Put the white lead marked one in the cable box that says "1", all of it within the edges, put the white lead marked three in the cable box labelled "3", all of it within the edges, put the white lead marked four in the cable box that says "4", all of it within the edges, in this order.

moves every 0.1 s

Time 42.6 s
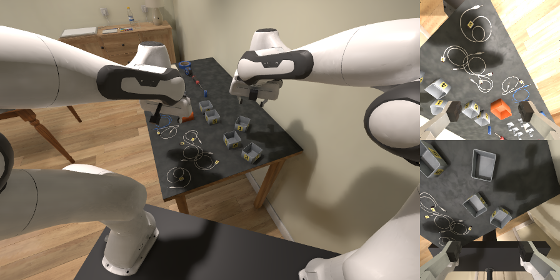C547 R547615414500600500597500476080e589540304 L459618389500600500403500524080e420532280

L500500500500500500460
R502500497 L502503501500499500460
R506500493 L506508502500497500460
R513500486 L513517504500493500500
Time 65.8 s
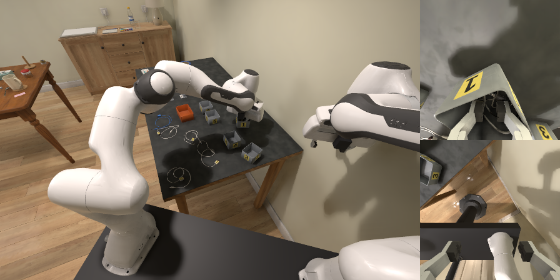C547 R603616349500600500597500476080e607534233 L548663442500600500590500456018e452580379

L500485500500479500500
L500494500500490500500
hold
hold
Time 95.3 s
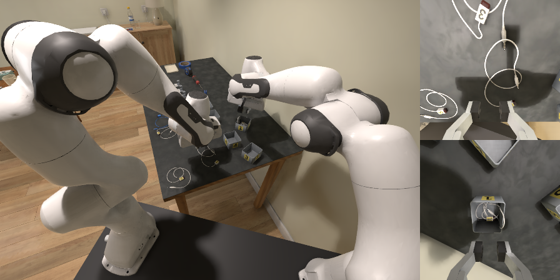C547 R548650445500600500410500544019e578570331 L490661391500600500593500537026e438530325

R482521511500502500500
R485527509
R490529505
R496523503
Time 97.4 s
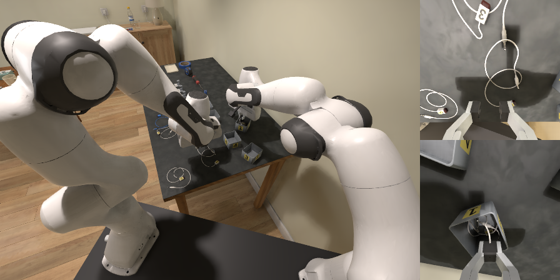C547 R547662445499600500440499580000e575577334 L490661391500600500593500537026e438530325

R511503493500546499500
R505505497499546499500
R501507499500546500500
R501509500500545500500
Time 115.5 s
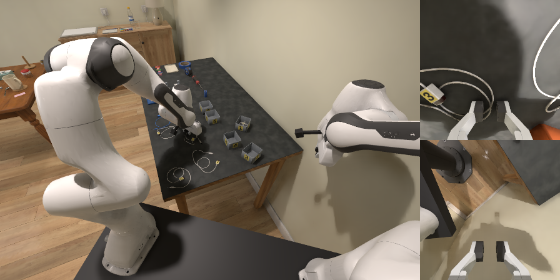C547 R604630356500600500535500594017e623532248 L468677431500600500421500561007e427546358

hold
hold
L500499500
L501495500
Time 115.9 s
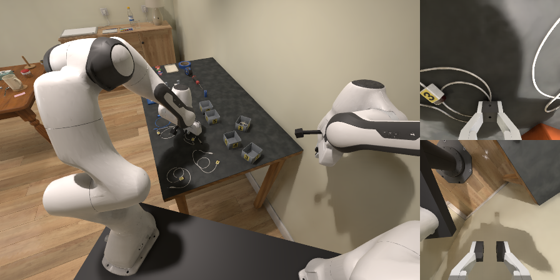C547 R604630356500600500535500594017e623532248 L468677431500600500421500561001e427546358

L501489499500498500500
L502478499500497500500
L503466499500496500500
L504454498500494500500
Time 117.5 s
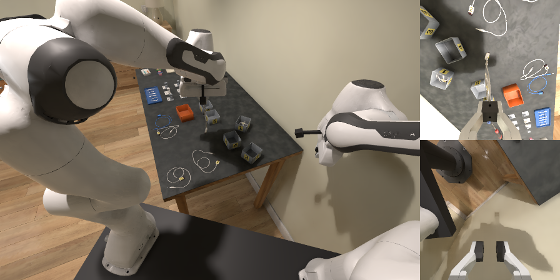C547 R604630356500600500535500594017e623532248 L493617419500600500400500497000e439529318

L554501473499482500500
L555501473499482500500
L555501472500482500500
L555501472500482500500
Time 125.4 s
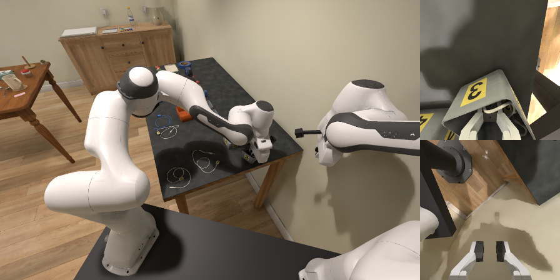C547 R604630356500600500535500594017e623532248 L554673390500600500525500403000e441583382

hold
hold
hold
L500499500500499500500
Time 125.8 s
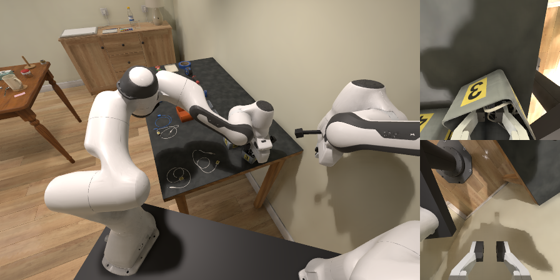C547 R604630356500600500535500594017e623532248 L554673390500600500525500403013e441583382

L500494500500496500500
L500487500500492500500
L500474500500485500500
L501463500500478500500e495482493
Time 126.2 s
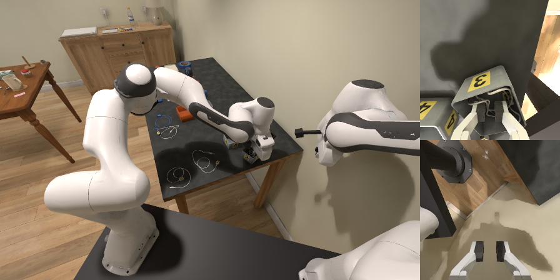C547 R604630356500600500535500594017e623532247 L554667390500600500538500408013e440579381

L501458500500475500500
L500460500499476501500
L500470500500482501500
L500482500500490500500
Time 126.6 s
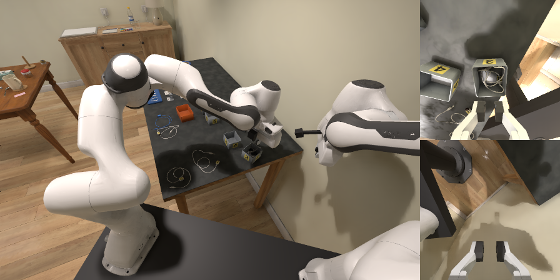C547 R604630356500600500535500594017e623532248 L554650390500600500567500426013e438570377

L500493501500496500500
hold
L501500499500500500500
hold
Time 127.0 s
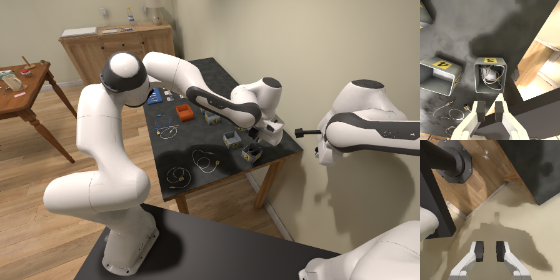C547 R604630356500600500535500594017e623532248 L554648390500600500570500429013e438569376

hold
L501502500500493500487
L502504500500483500500
L504508499500471500500e507499499
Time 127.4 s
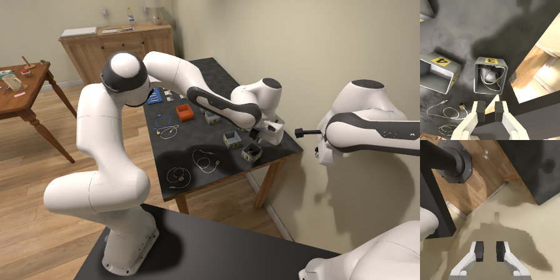C547 R604630356500600500535500594017e623532248 L555649390500600500579500438005e439568376

L506510498500460500500e509499498
L507512497500455500500
L507511497500453500500
L506512498500453500500
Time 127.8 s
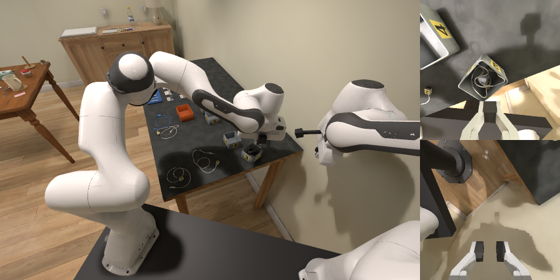C547 R604630356500600500535500594017e623532248 L558654389500600500600500501000e444567374

L506513499500454500500e511498496
L506516498500456499500e511501497
L506521497501461499500e512503498
L502528497501477500500
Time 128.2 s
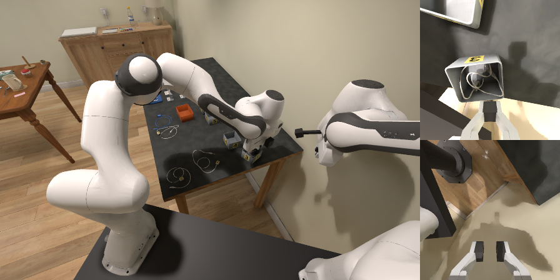C547 R604630356500600500535500594017e623532248 L560660388500600500581500558000e450567372

L500532497500493500500
L497527498
L498517498
L499507498
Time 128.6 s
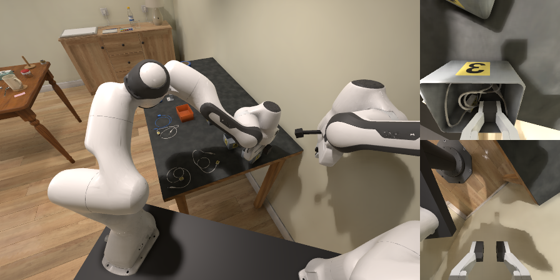C547 R604630356500600500535500594017e623532248 L560672387500600500573500569000e453571374

hold
L499494501
L497486502500499500500
L494473502500495500500
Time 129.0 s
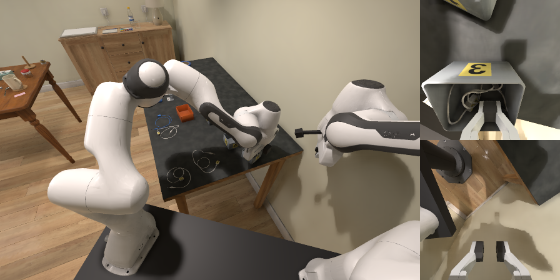C547 R604630356500600500535500594017e623532248 L559670387500600500572500569000e451570373

L491463503500490500500e484479492
L489458504500486500500
L488460504499485500500
L492470502499488501500
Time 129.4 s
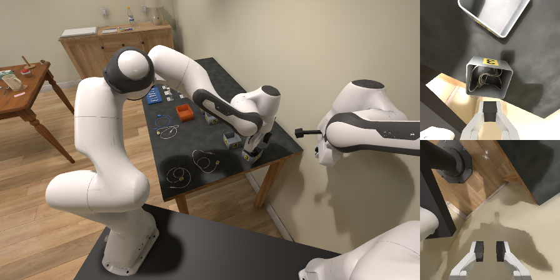C547 R604630356500600500535500594017e623532248 L555653389501600500558499581000e444559368

L495482502500493501500
L498492501500497500500
L499497500500499500500
hold
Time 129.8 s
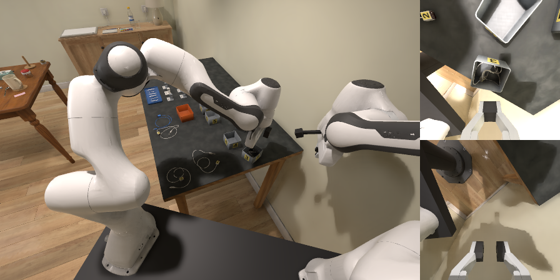C547 R604630356500600500535500594017e623532248 L553648389500600500552499585000e443556366

hold
L499503498499492500500
L499506496500482500500
L498510493500469500500e505495494
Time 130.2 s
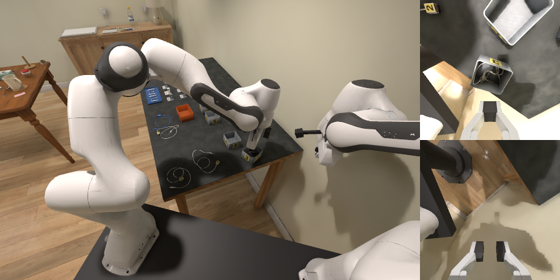C547 R604630356500600500535500594017e623532248 L553649389500600500544500590000e444555365

L497513491500458500500e506494493
L497515491500453500500e508493491
L497515490500452500500e510493489
L497516490500452500500e511494490
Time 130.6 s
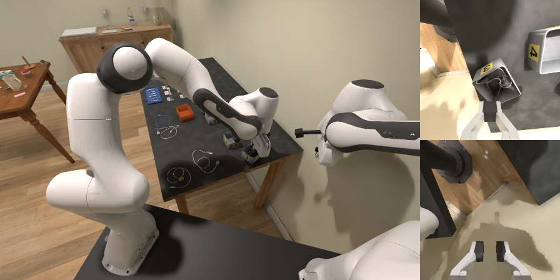C547 R604630356500600500535500594017e623532248 L552656384500600500472500596000e447552362

L497520492500455500500e511497492
L498527495500471500500e511505500
L498533498500488500500e510512508
L497528502500497500500e507512509
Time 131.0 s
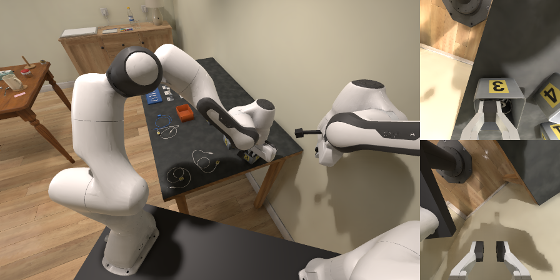C547 R604630356500600500535500594017e623532248 L551667382500600500431500573000e452554361

L497517503e503508506
L499507502
L499502501
L500494501
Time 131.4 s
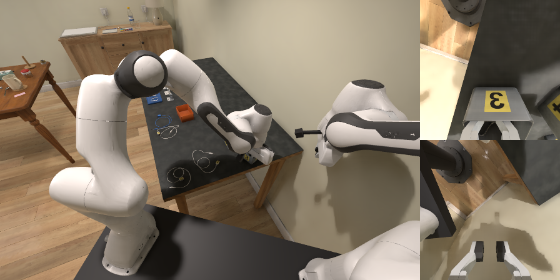C547 R604630356500600500535500594017e623532248 L550672383500600500431500573000e453557363

L501487503500501500500
L503475506500507500500
L505464509500514500500
L506459511500518500500
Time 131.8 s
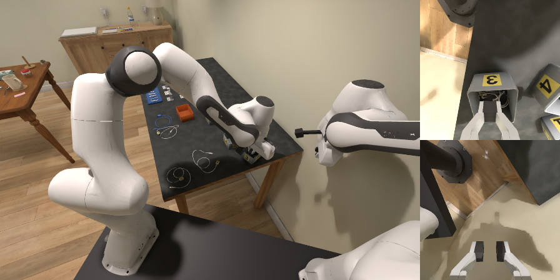C547 R604630356500600500535500594017e623532248 L551661385500600500440500580000e450553361

L506462511500519500500e490494498
L504471509500515500500
L502483506500509500500
L502493502500504501500
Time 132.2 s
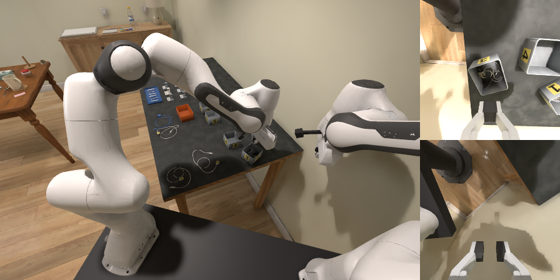C547 R604630356500600500535500594017e623532248 L553649389500600500459500591000e447551360

hold
L500500500
hold
L499500500500500499535
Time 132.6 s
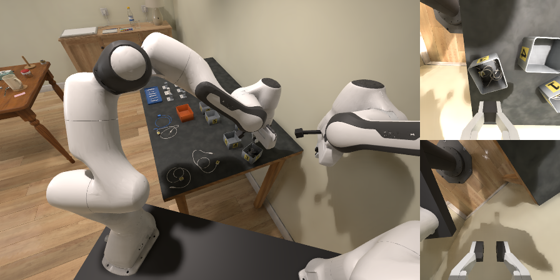C547 R604630356500600500535500594017e623532248 L553648389500600500460500592000e447551360

L494500503500501500500
L486500507500502500500
L473500513500503500500
L460500518500505500500
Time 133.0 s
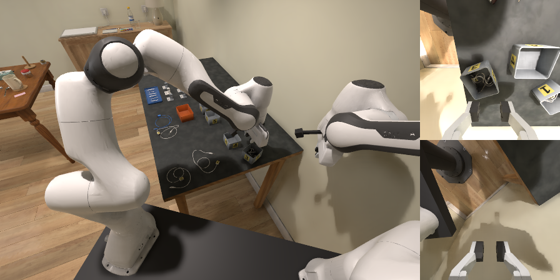C547 R604630356500600500535500594017e623532248 L547648392500600501463499593028e443548358

L451500524499506500500e468489494
L445500526499507500500e465490493
L442500528500507500500e466490490
L442500527500507500500
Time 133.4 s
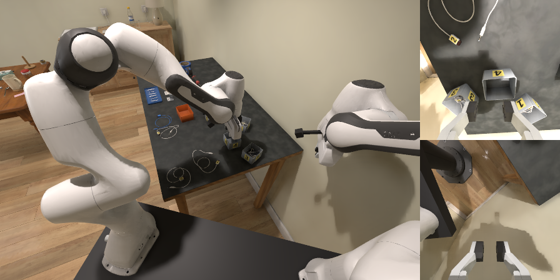C547 R604630356500600500535500594017e623532248 L520648404501600501475499597035e428543354

L442501528499507501500
L441501528499507501500
L442500527500507500500e471498491
L443500527500507500500
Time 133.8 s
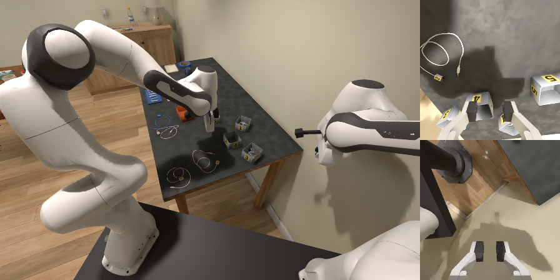C547 R604630356500600500535500594017e623532248 L495648416501600501486500599035e416541349

L442502528499506500500
L443503527500506501500
L443506526500507501500
L444510526500507500500e474510502
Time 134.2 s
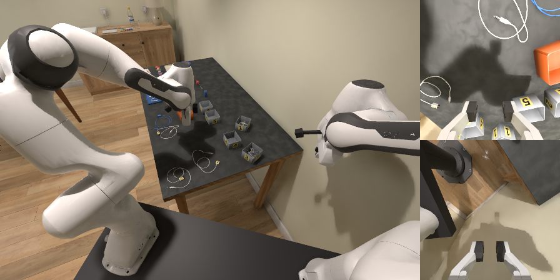C547 R604630356500600500535500594017e623532248 L469650428500600500498500600035e404542347

L444516527500506500500e473514505
L445520526500506501500e476515507
L453520522500506501500
L460518519500505500500
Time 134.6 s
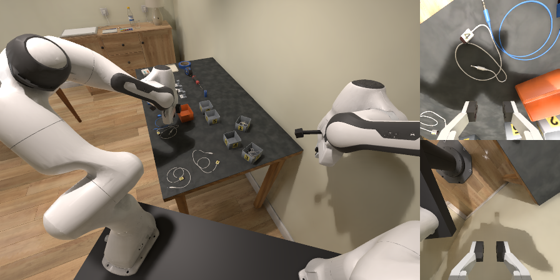C547 R604630356500600500535500594017e623532248 L447658438500600499508501600035e394549350

L472513514501503500500
L483508508501501501500
L493503503
hold
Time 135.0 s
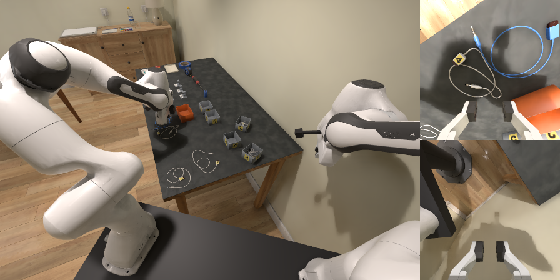C547 R604630356500600500535500594017e623532248 L440661442500600500510500600035e390552351

L501499501500500500500
L501499500
hold
hold
hold
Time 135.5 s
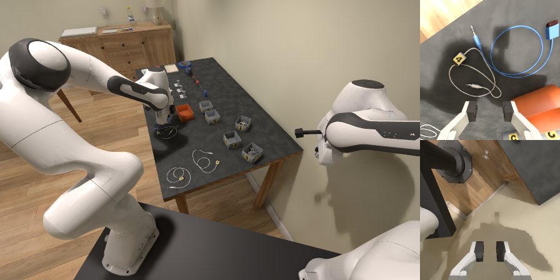C547 R604630356500600500535500594017e623532248 L440661442500600500510500600035e390552351

L500506500
L501513501
L502523501
L502529501e496516515
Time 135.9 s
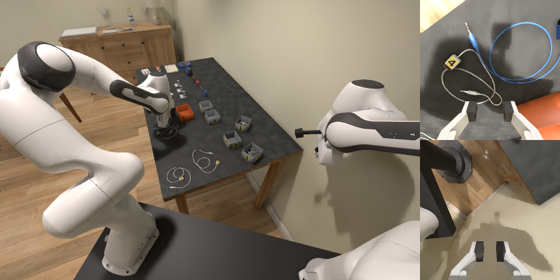C547 R604630356500600500535500594017e623532248 L441669442500600499510501600035e390555354

L501528500
L500522500
L501512500
L501506501
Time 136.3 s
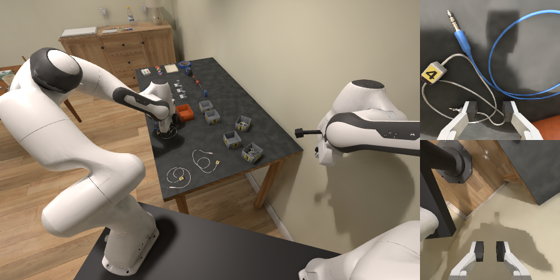C547 R604630356500600500535500594017e623532247 L441677442500600500510500600035e389560359

L500502500
L500502500
hold
L500502500
hold
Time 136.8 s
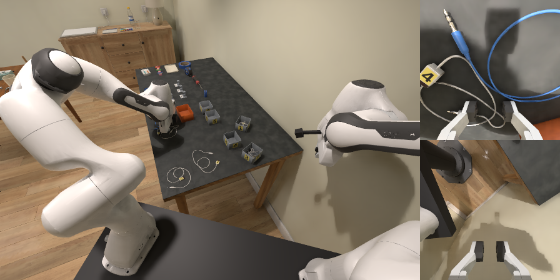C547 R604630356500600500535500594017e623532248 L441677442500600500510500600035e389561360

hold
hold
L500500499500500500465
hold
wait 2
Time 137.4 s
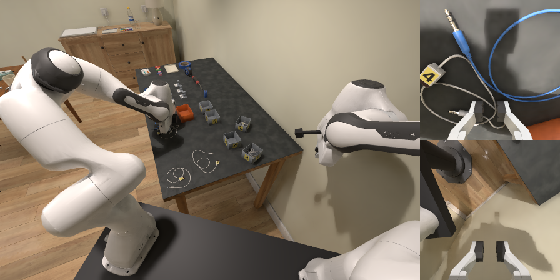C547 R604630356500600500535500594017e623532248 L441677442500600500510500600007e389560359

hold
hold
hold
L501496500500501500500
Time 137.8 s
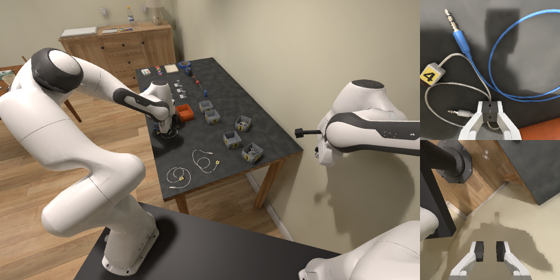C547 R604630356500600500535500594017e623532248 L441677442500600500510500600001e389560359

L501489500500503500500
L502479500500505500500
L503469499500507500500
L505458498500510500500e500482481
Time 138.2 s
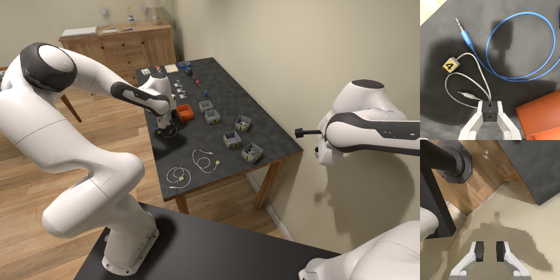C547 R604630356500600500535500594017e623532248 L442666442500600500519500598001e390556355

L505449498500512500500e500481477
L504444499499512500500e502480476
L505442499499513500500e502482476
L506442498500516500500e500486478
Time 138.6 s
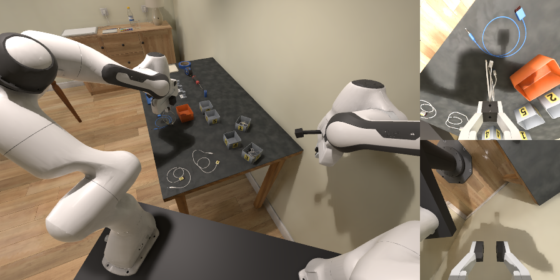C547 R604630356500600500535500594017e623532248 L444642441500600501539499592001e391547345

L509445497499520500500
L517455495499525500500
L525467492499529500500
L531482489499531500500
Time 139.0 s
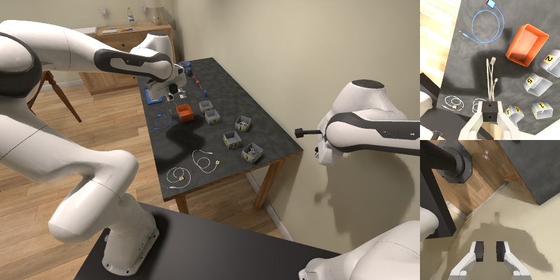C547 R604630356500600500535500594017e623532248 L453624438500600500572500570001e390545339

L537493488499531500500
L544499486500531500500
L550500484500531500500
L555500481500530500500
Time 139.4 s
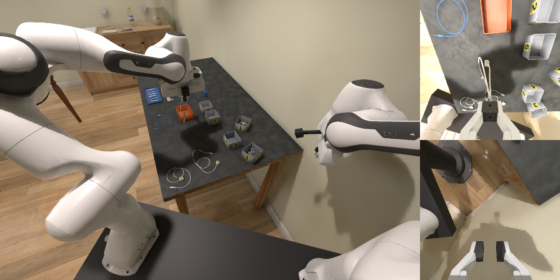C547 R604630356500600500535500594017e623532248 L473623431500600500596500528001e391547345

L556501481499530500500
L556501481500530500500
L557501481500530499500
L556501480500529499500
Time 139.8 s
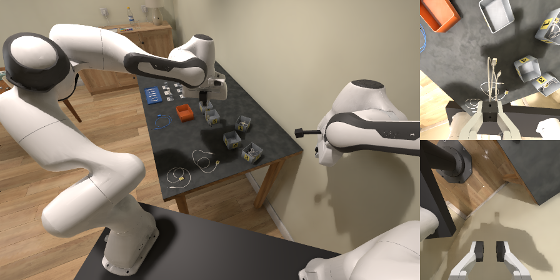C547 R604630356500600500535500594017e623532248 L498624423500600500598500481001e399550355

L553501482500527500500
L549500483500523500500
L545500485500518499500
L539500487500512499500
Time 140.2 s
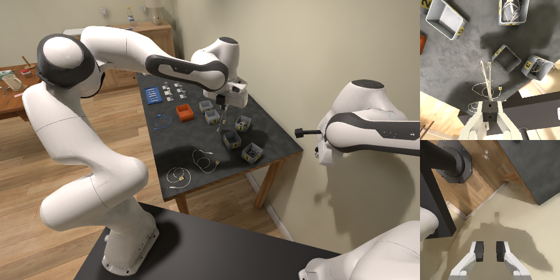C547 R604630356500600500535500594017e623532248 L517624417500600500588500453001e411553363

L532500489500507500500e520506510
L524500491501503500500
L517500494
L512500496
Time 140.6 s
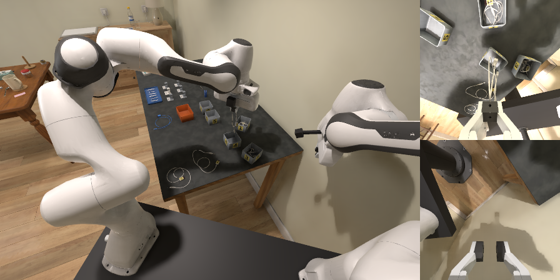C547 R604630356500600500535500594017e623532248 L529624412500600500585500447001e419555367

L507500498
L502500500
L501500500500500499500
hold
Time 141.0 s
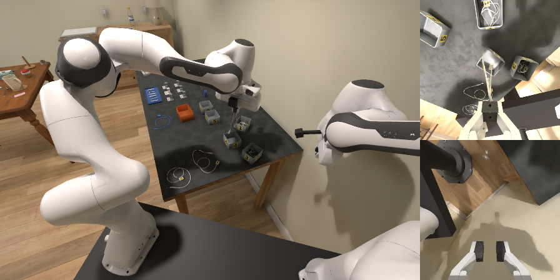C547 R604630356500600500535500594017e623532248 L530624412500600500585500447001e420555367

hold
hold
hold
hold
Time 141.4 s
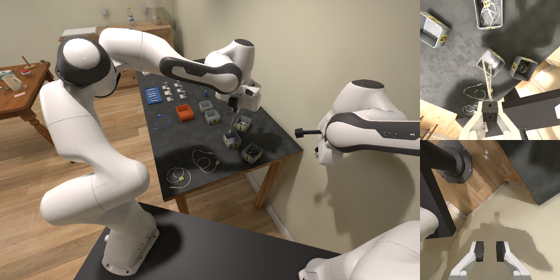C547 R604630356500600500535500594017e623532248 L530624412500600500585500447001e420555367

hold
hold
hold
hold
